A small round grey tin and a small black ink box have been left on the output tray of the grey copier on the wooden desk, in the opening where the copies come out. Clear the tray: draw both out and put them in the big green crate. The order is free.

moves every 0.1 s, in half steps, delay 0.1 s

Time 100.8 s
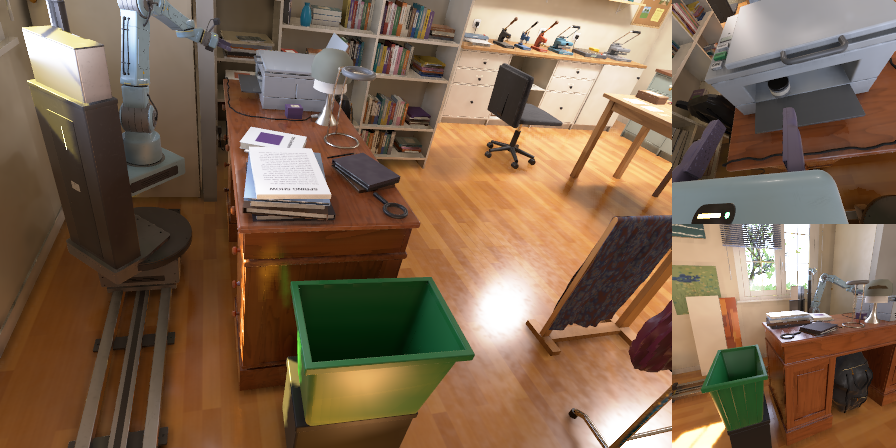C534 R397622752592534522523500403071e330573669

hold
hold
hold
R518520506498504502500
R538542512499510504500
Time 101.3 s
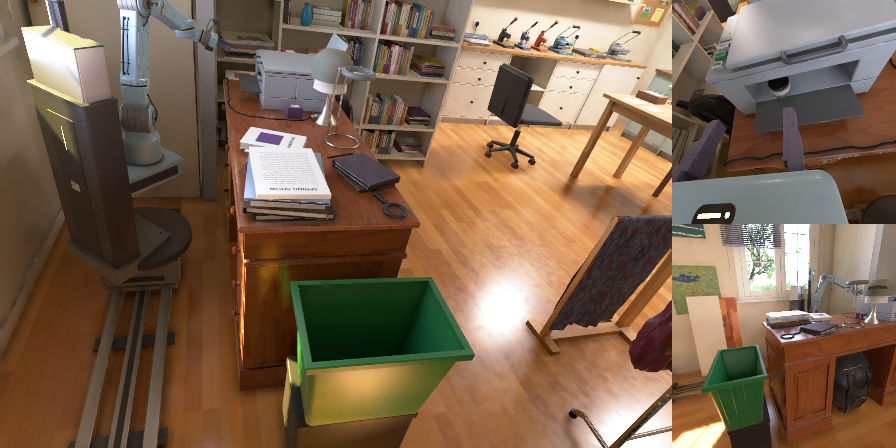C534 R397622752592534522523500403071e330573669

R556564520500516508500
R564572520498518511500
R572576521498514509500
R571570517499510504500
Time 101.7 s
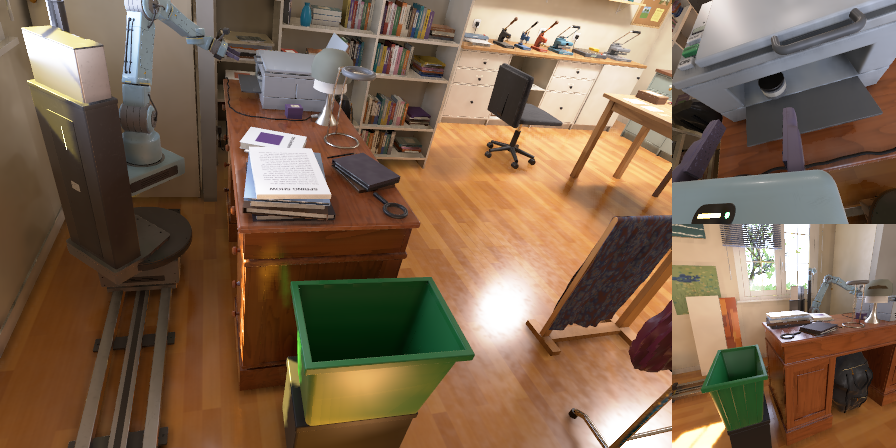C534 R410636756591540510511500401071e333580688

R559554509
R544538504500502502500
R522518499
R506506501
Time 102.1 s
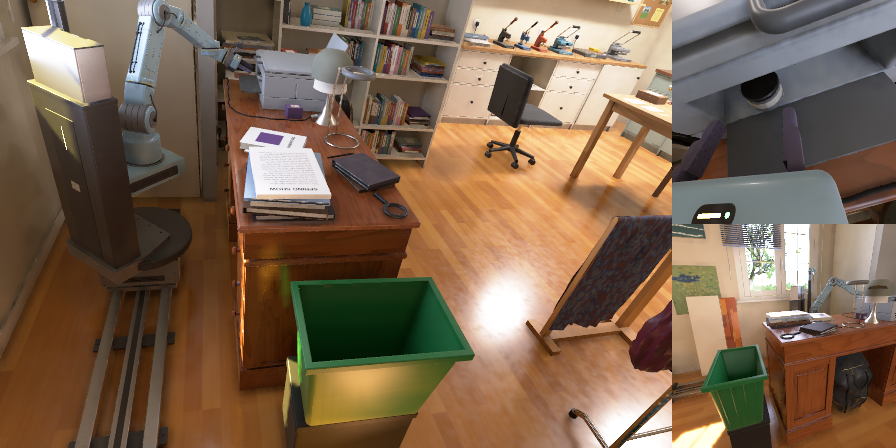C534 R422646758591542506507500400071e338585696

hold
hold
R519506502
R540512503500498500500
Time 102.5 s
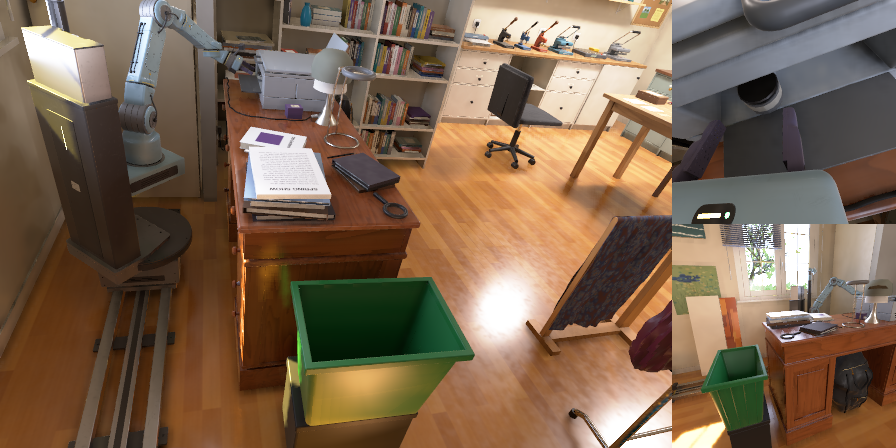C534 R422647758591542507507500400071e338586697

R548512504
R544506502
R540506503
R533504503
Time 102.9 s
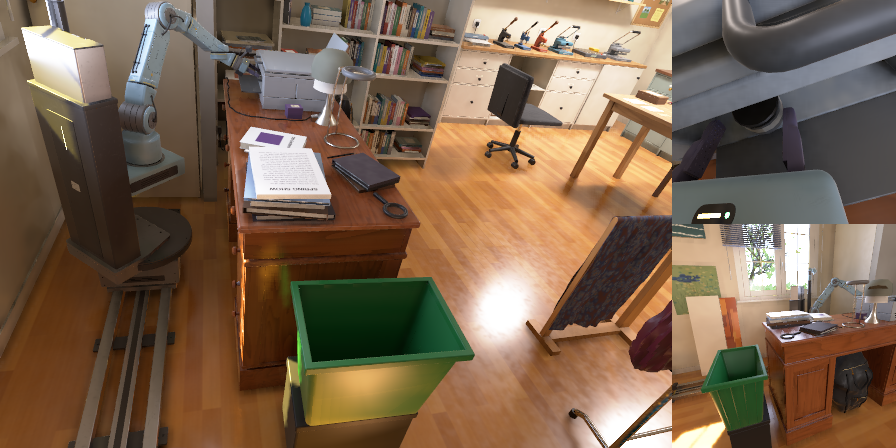C534 R431649759591542507508500400071e342588699

R519500502
hold
R500500500
R500500500500500500460
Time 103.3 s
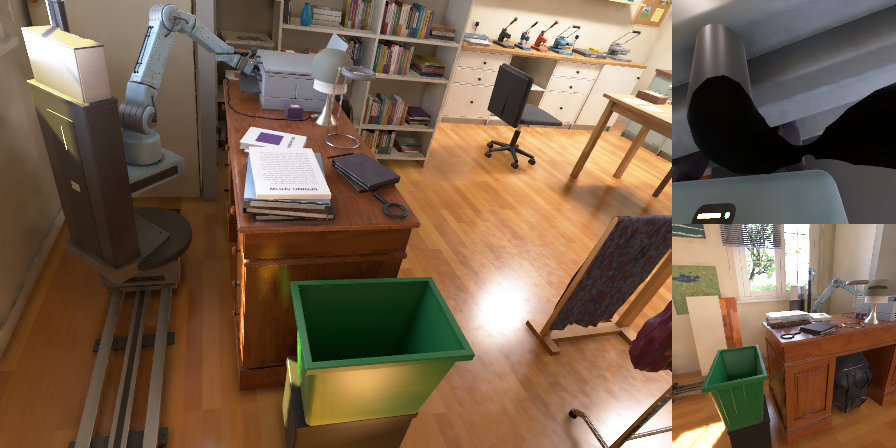C534 R436649759591542507508500400071e345589701

R500500500500500500460
R500500500500500500460
R500500500500500500460
R500500500500500500490
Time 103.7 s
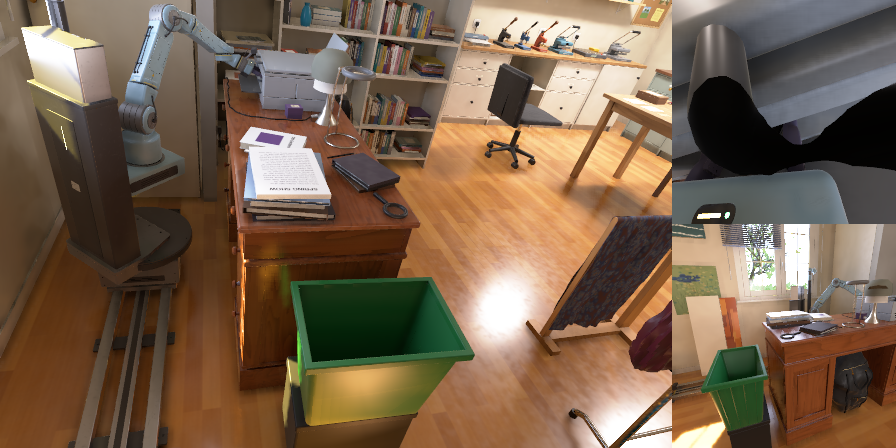C534 R436649760591542507508500400054e345589701

R500500500500500500490
R500500500500500500490
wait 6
R502500498
hold
hold
hold
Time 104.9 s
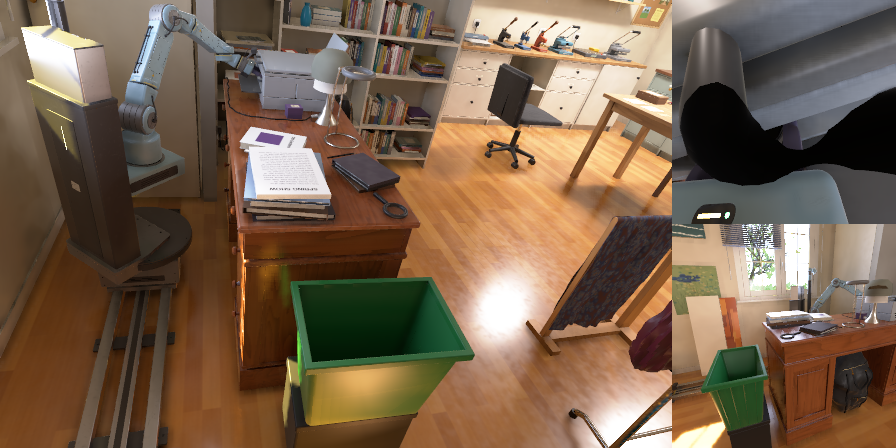C534 R436649759591542507508500400054e345589700

R481496498
R458490497
R434484496
R423480495
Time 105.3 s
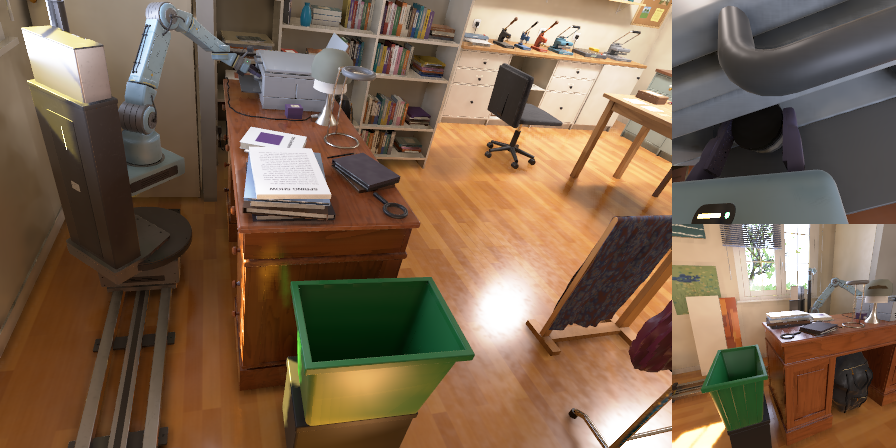C534 R428647759591542508508500400054e340586697

R414472491
R413462485
R421450479
R431440475
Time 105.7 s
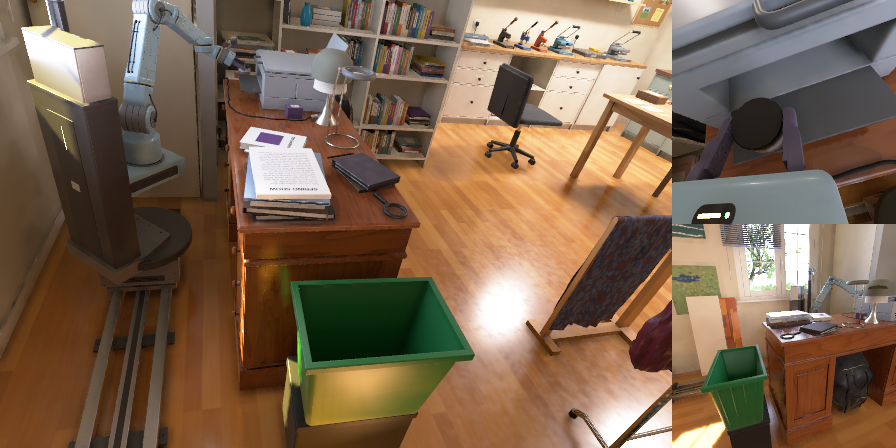C534 R409639755591542508509500400054e332580687

R434434472
R440438472
R452448478
R468464485
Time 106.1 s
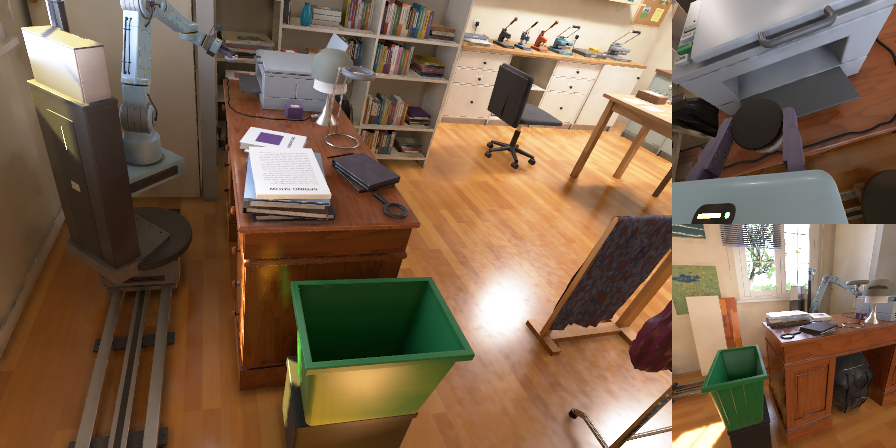C534 R397627750590542508509500400054e329574674

R484482493
R494494499
hold
hold
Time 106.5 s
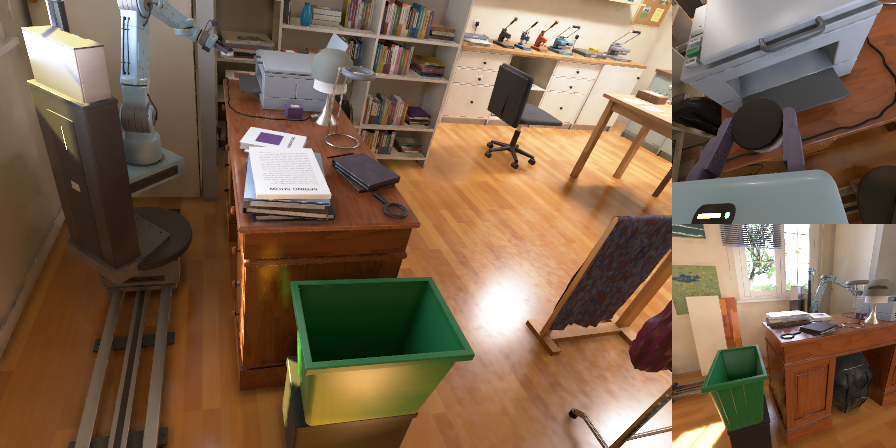C534 R395624749591542507508500400054e329574672

hold
B498498499
B495495496
R502498498 B492492493
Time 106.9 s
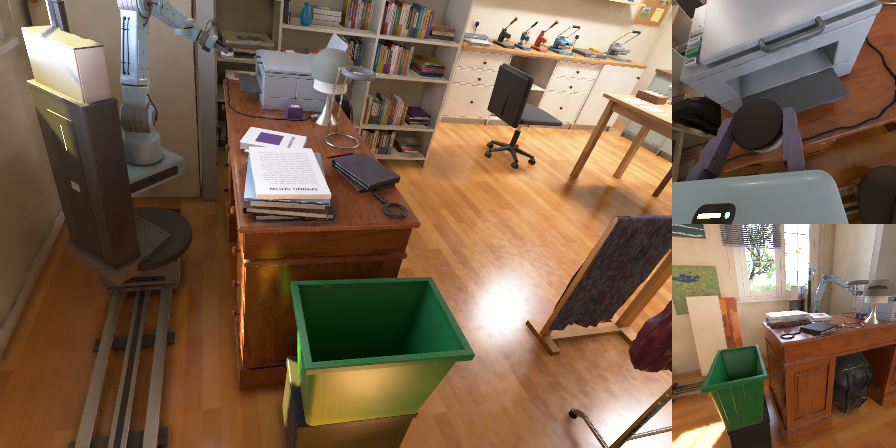C534 R395625747591542507508500400054e329574671

B488489490
B485485487
B482480484
B479478482
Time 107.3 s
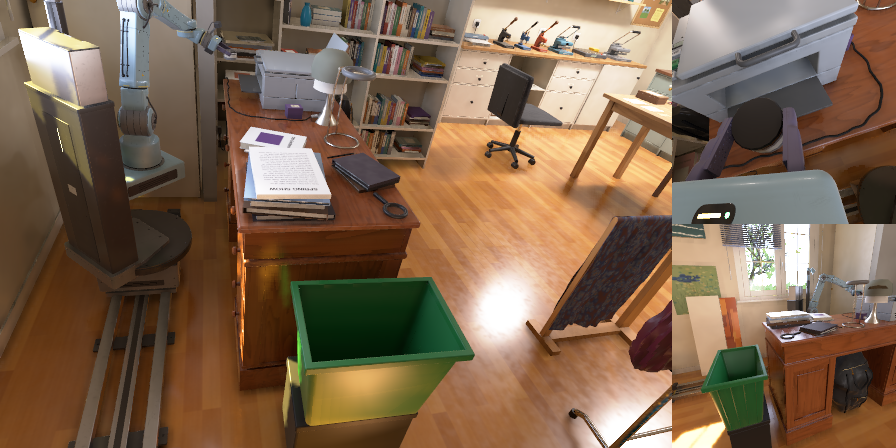C534 R403624736591542503504500400054e333574662

B476475479
B474471477
B471466474
B470463472
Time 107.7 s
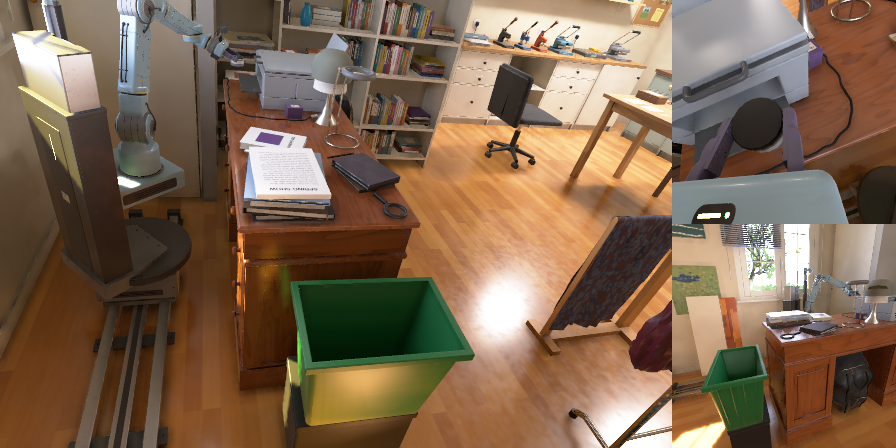C534 R414624713591542497497500400054e340574645

B468460470
B466457469
B465452467
B465449465
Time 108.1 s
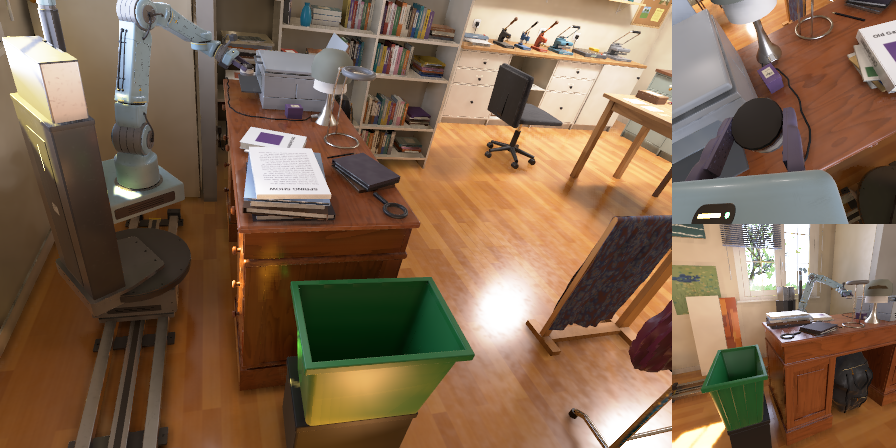C534 R431624681590542489487500401054e350574620

B465446463
B465443462
B464440461
B466438461
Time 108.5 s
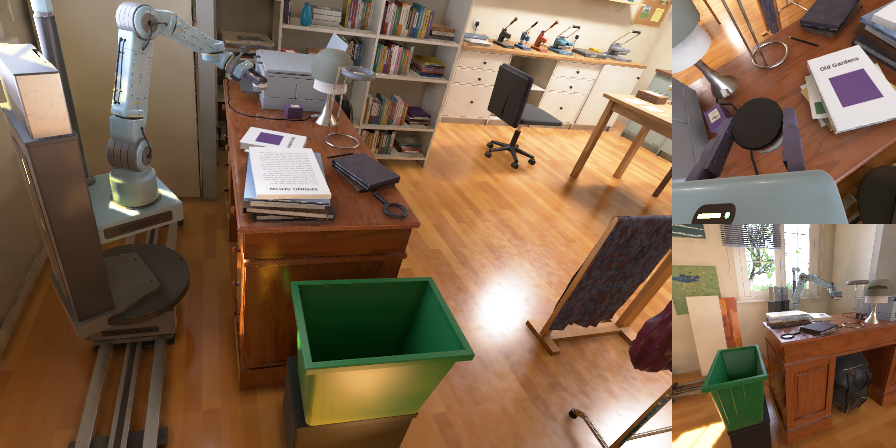C534 R449624641588542478476500403054e362574590

B468435460
B469433459
B471432459
B473430459
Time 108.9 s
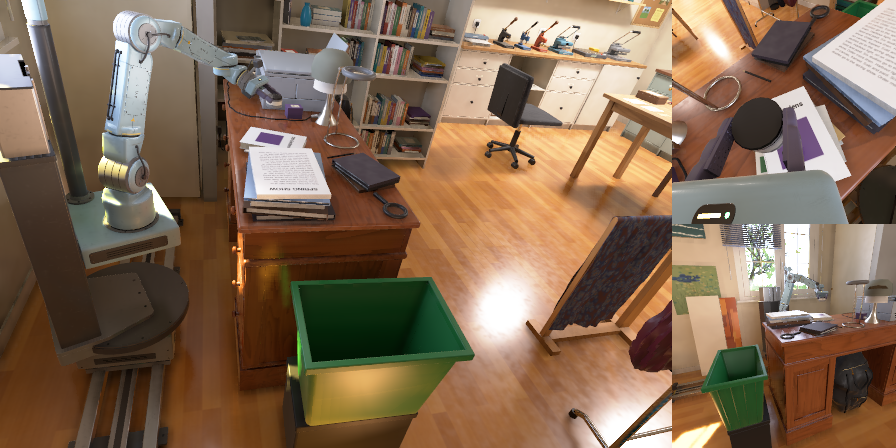C534 R467624596585542467464500407054e375574556

B476431460
B478430459
R500500500 B480432460
B483433462
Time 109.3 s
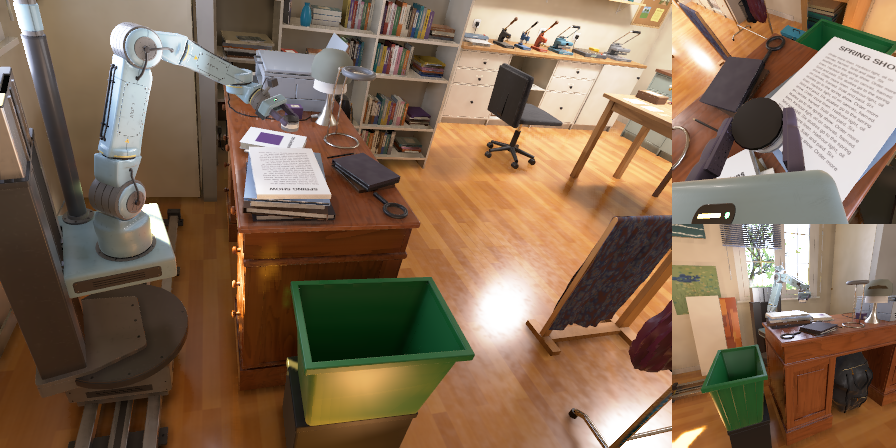C534 R484624550580542457453500412054e387574522

B486434463
B488437464
B490440465
B492442466
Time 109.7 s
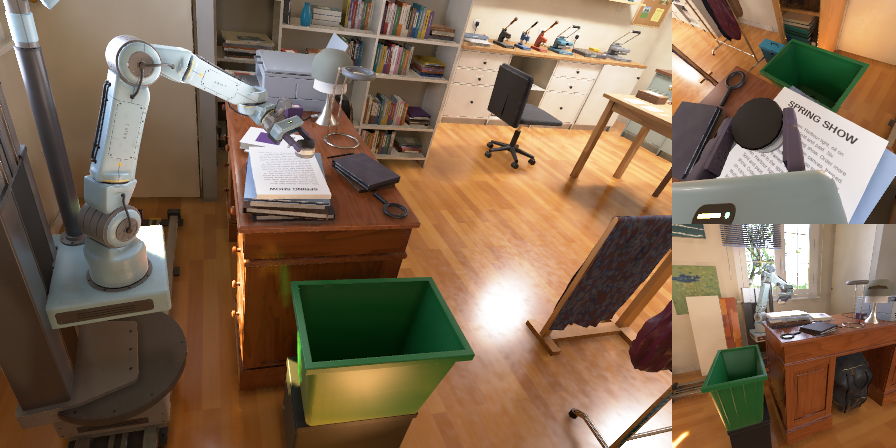C534 R497625508575542449443500418054e398574491

B495445468
B497449471
B497452472
B498456474
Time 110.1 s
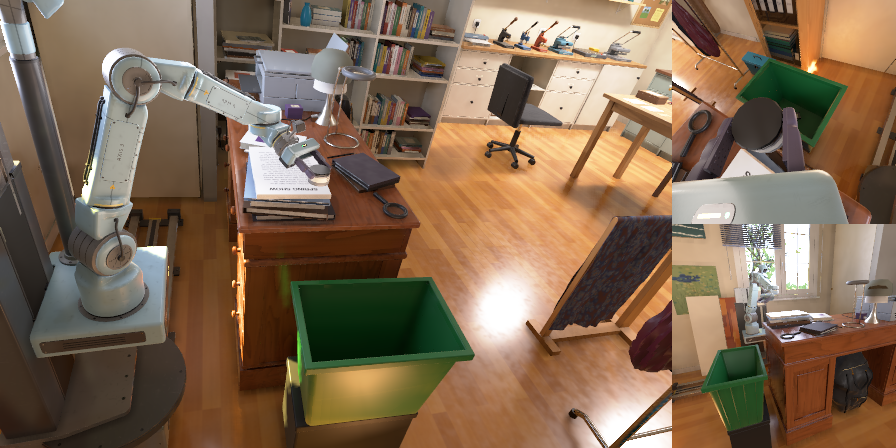C534 R507624474570542442436500423054e406574465

B500460476
B500465479
B500470482
B501475485
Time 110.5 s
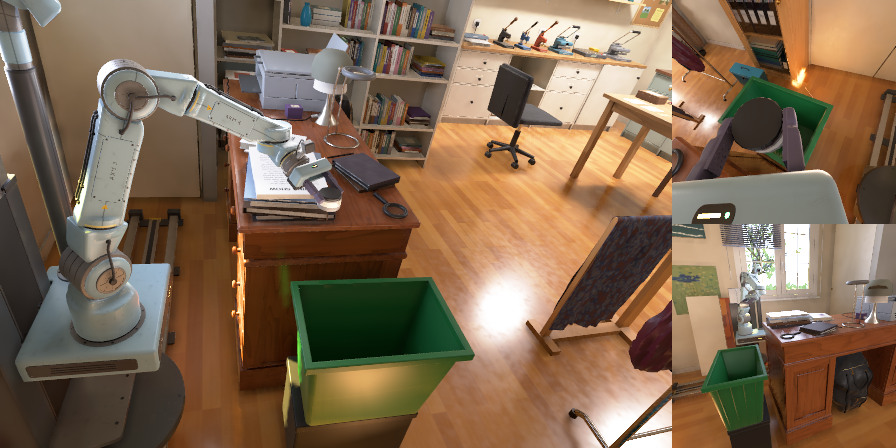C534 R512624449566542437431500427054e411574448

B502479487
B501484491
B500488493
B501493496
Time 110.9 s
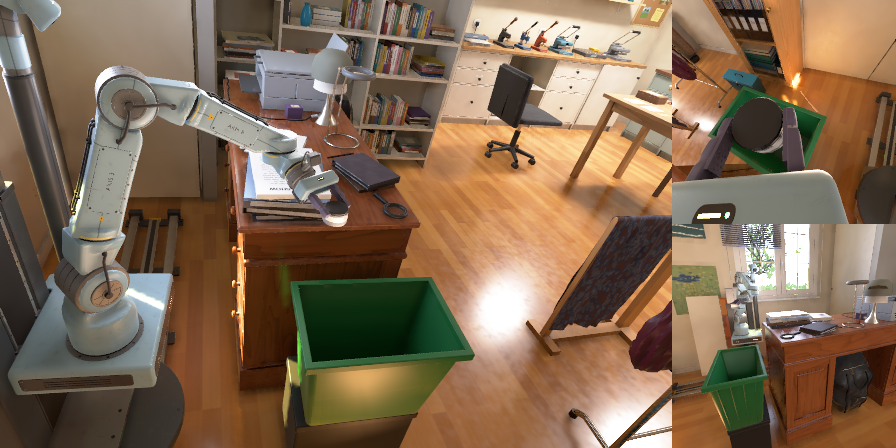C534 R515624438564542435429500430054e414574439

hold
hold
hold
hold
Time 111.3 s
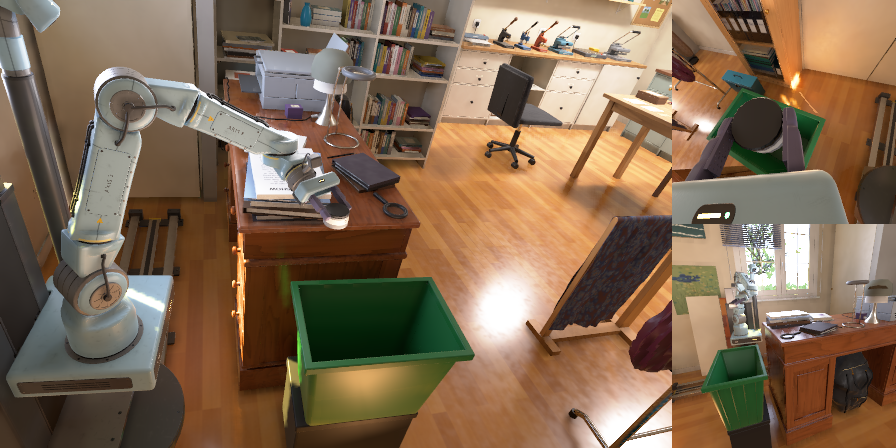C534 R515624437564542435429500430054e414574439

R503514499507516495500
R508530497514534491500
R512546499518548487500
R510552498522556484500
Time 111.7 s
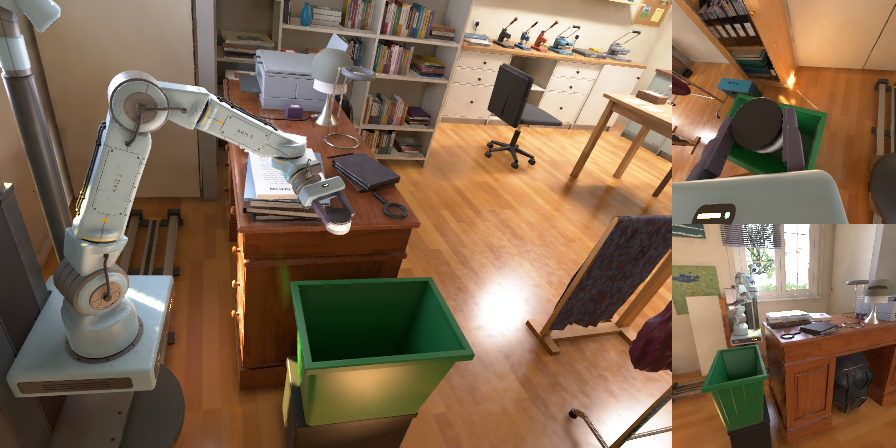C534 R517630437551545426415510448054e421578446

R513556497524560483500
R513558497524562483500
R513560500524562483500
R513558502524562483500
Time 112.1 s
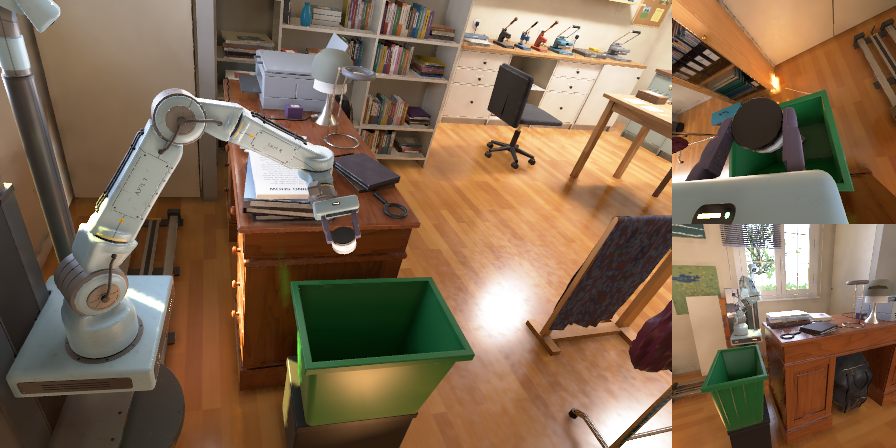C534 R519643437520555419404527495054e436588456

R513558502524562483500
R513558505524562483500
R513558505525562481500
R513558505525562481500
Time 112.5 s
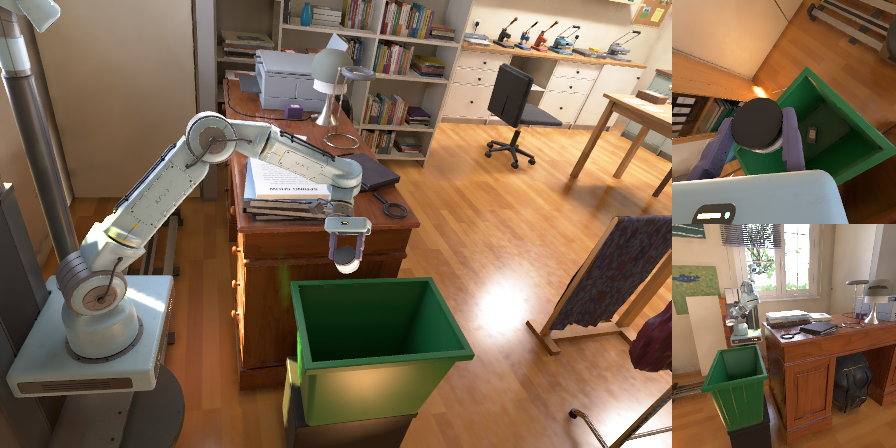C534 R522655438491569428418536544054e451598458

R512560506524562483500
R516560508524562483500
R516558508524562483500
R517558506525564481500
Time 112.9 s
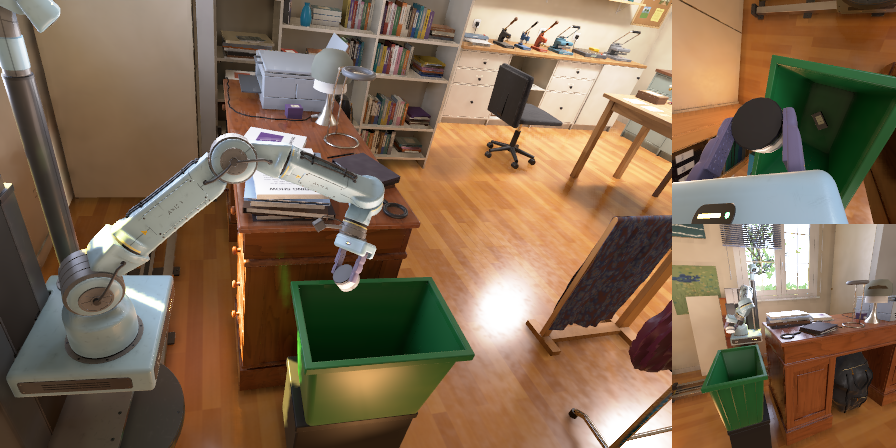C534 R526668439471582451453532582054e462607454

R519562507525562481500
R520566508525562481500
R520576510524562483500
R520586510525562481500
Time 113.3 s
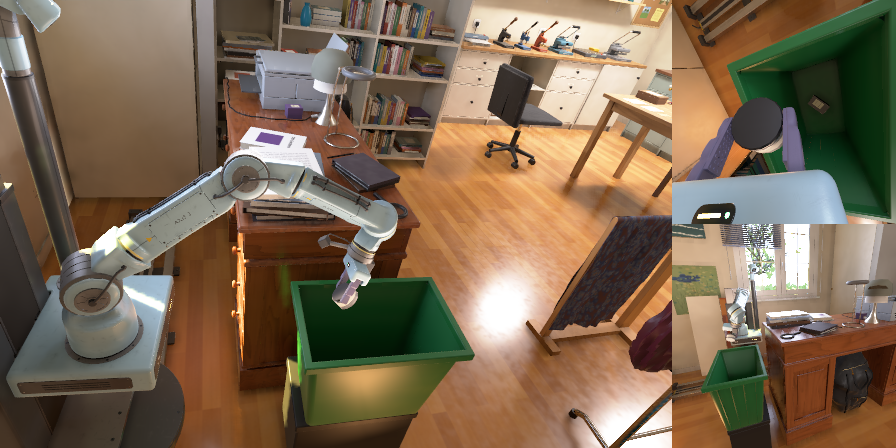C534 R530683441467593483501518598054e469612448

R520604508523558482500e524528488
R519618507519550485500e528538494
R513626505514534489500e530546498
R506628501508520493500
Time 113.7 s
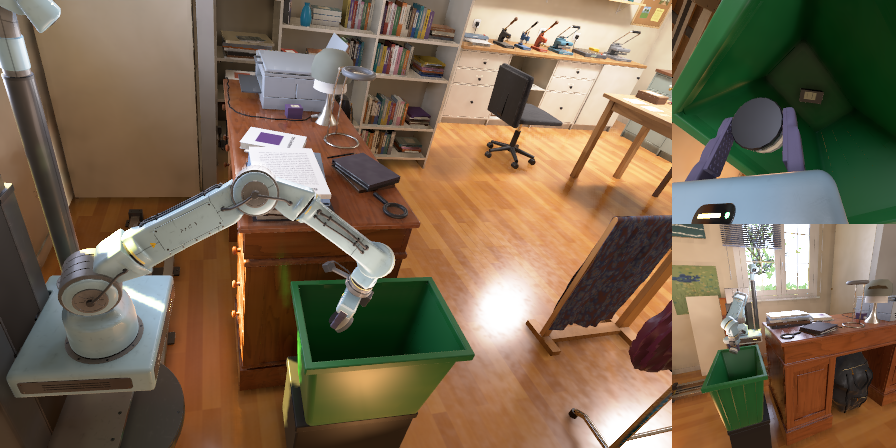C534 R534708443475596509538502593054e476621446

R502628501
R498630499
R498630499
R498630499
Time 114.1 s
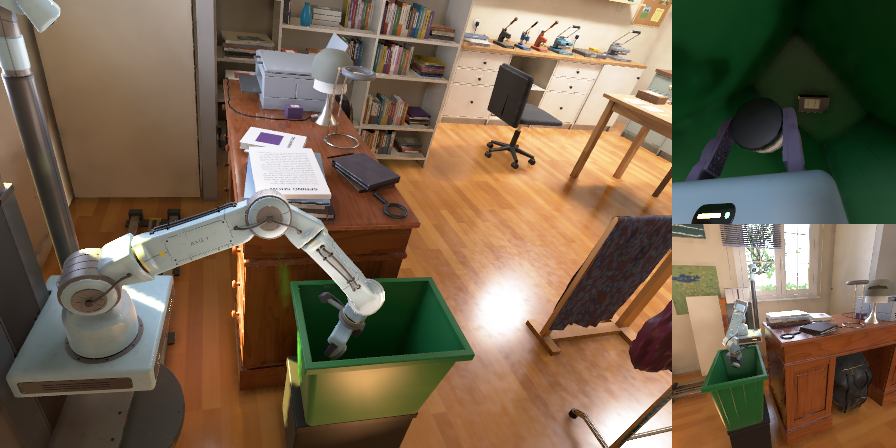C534 R534736443476597510541500591054e484637446

R497622501
R496618498
R498610499
R498608499e513592500
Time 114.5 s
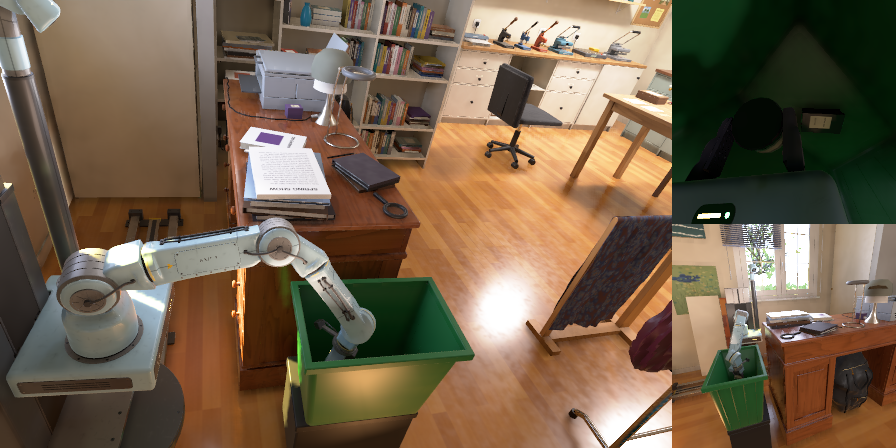C534 R534762443476597510541500591054e489656445

R500588500
R500564500
R500548500
R500538500
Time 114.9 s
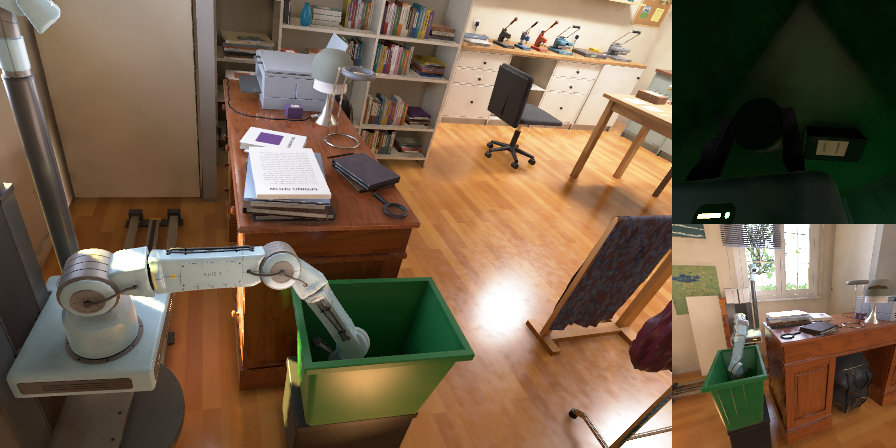C534 R534778443476597510540500591054e490671445

R500522500
hold
hold
hold
R498500499500500500518
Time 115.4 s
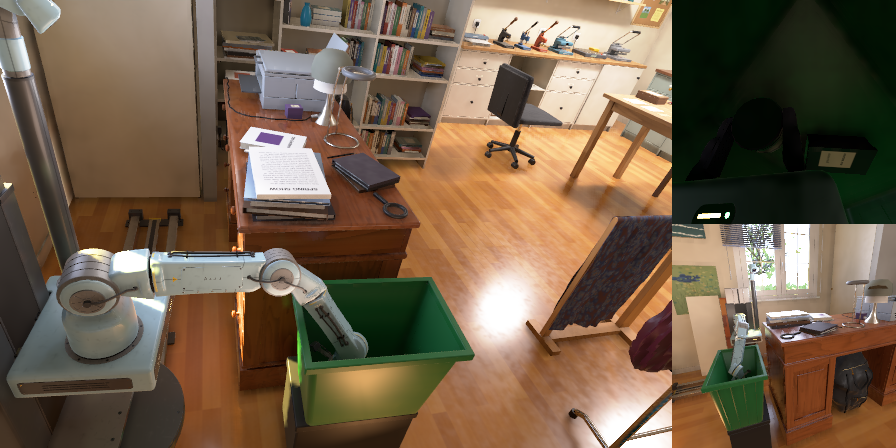C534 R534781443477597510540500592054e490673445

hold
hold
hold
hold
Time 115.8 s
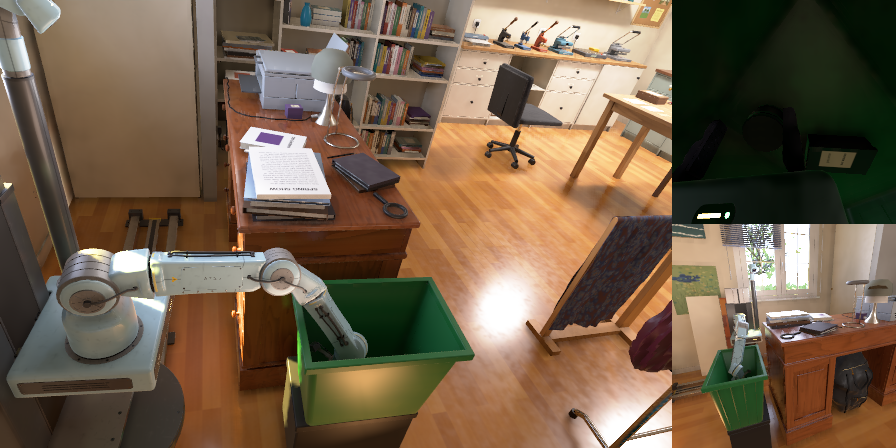C534 R534781443477597510540500591072e490673444

hold
R501488503
R504468506
R505444507
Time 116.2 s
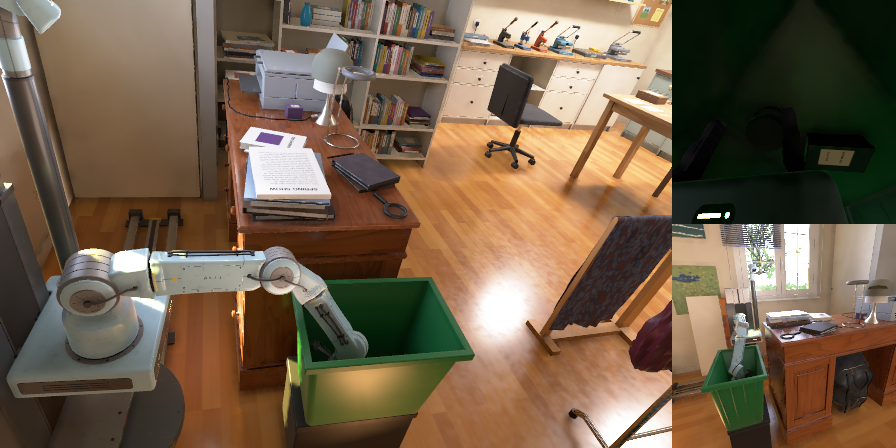C534 R534778444477597510540500591072e490670445

R503422504
R498404499
R497392496
R500384496502502501500
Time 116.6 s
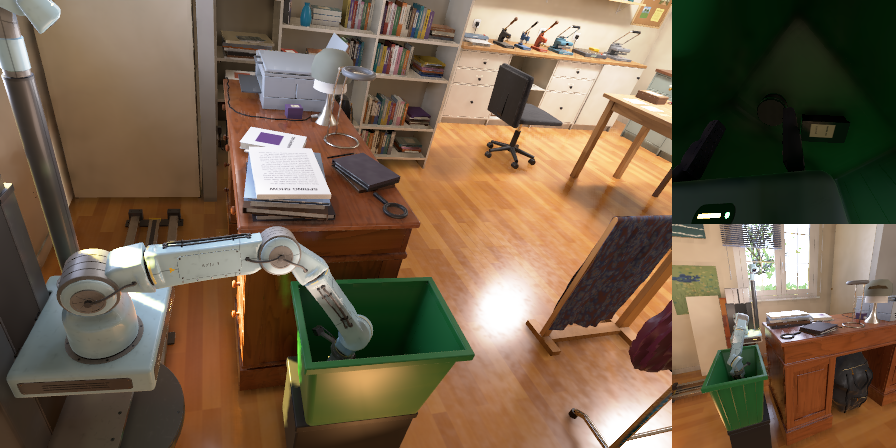C534 R534758444477597510540500591072e488652446

R500380496
R499380497500500500500e472414506
R500382500
R502380501
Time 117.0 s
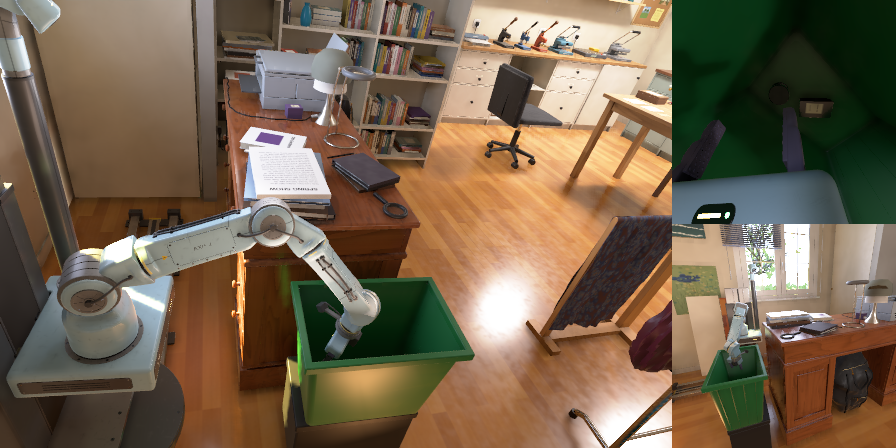C534 R534731443478597511541499591072e482633447

R501384498
R500380500
R502382501
R502386501
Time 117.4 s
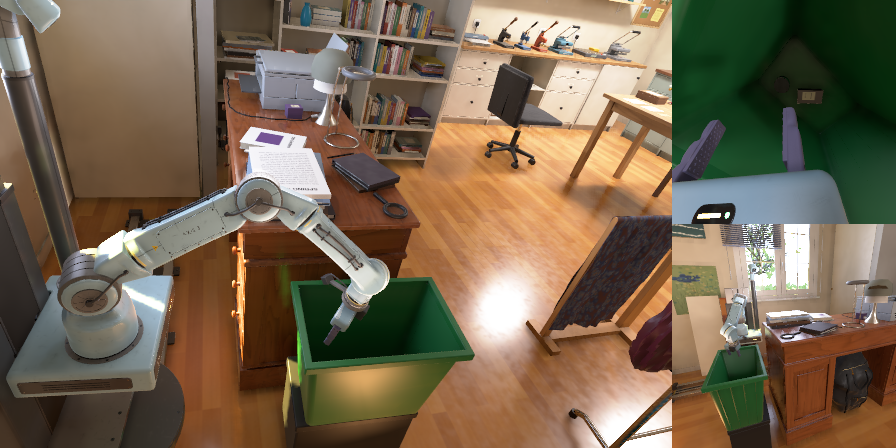C534 R534709443477597511541499591072e476621445

R500390500
R500408500
R502432501
R503462499
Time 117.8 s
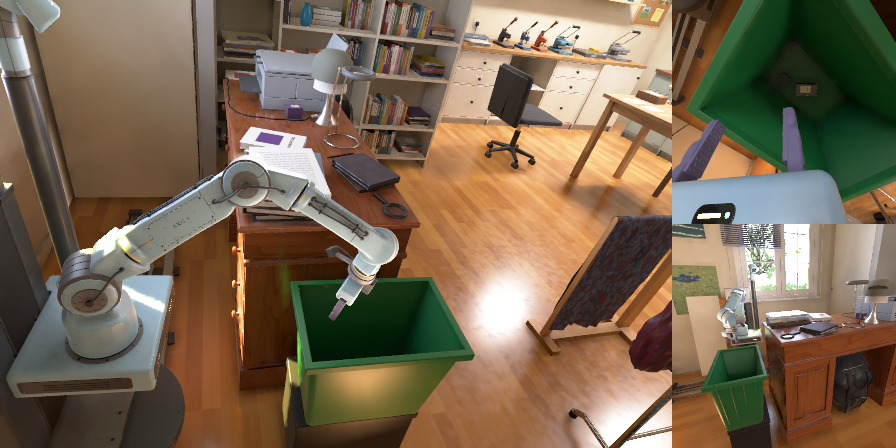C534 R534685443477597511541499591072e469610443

R500486500
R500498500
hold
hold
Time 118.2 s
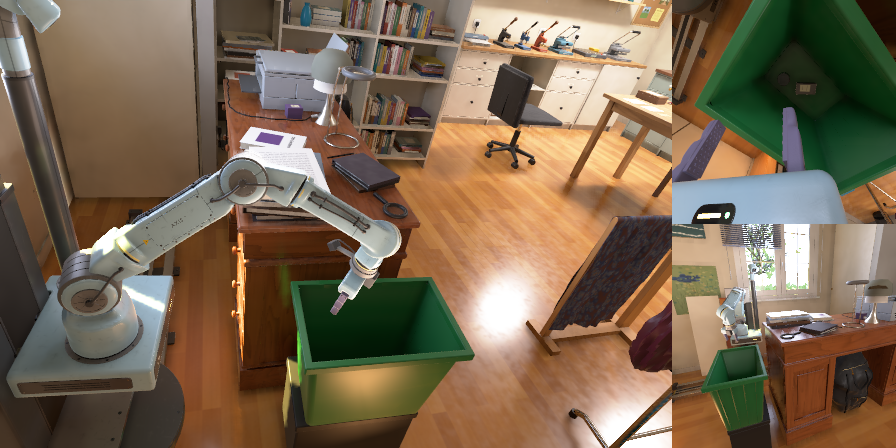C534 R534683443477597511541499591072e469609442

hold
hold
hold
hold
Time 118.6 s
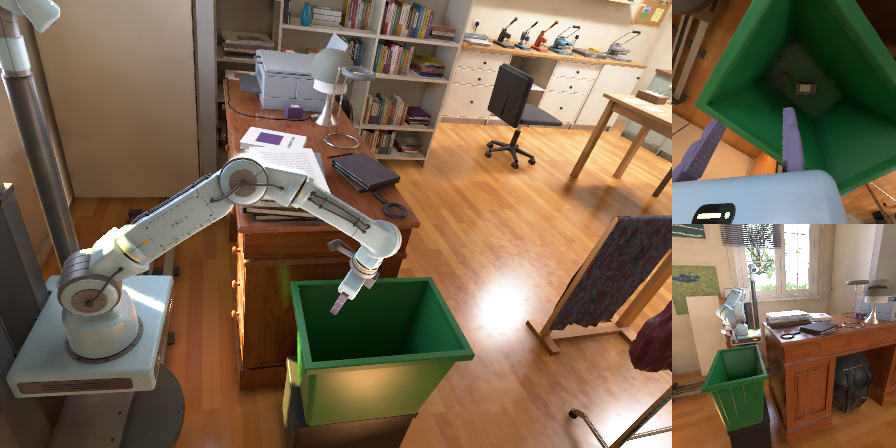C534 R534683443477597511541499591072e469609442

hold
hold
hold
hold
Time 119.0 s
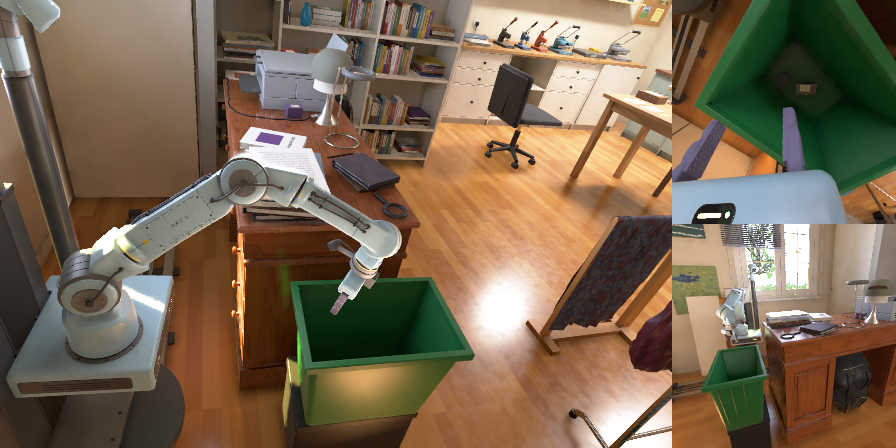C534 R534683443477597511541499591072e469609442

done
